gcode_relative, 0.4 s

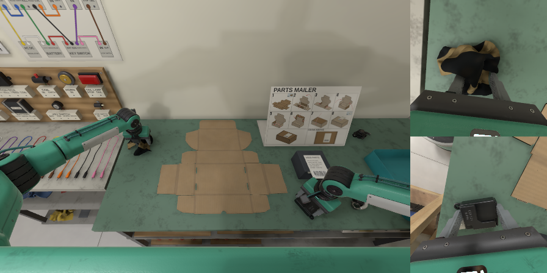R 369 -405 35, 1 0 -100, 86 51 1, 71. L 678 316 33, 17 1 -99, 6 -100 0, 49. Base. Head 0 50. Camera 132 -1 738, 64 0 -77, 0 -100 0

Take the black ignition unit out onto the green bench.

T1 G91 G1 X-0.1 Y0.2 Z-4.6 A0.0 B0.0 C0.0 S61.7
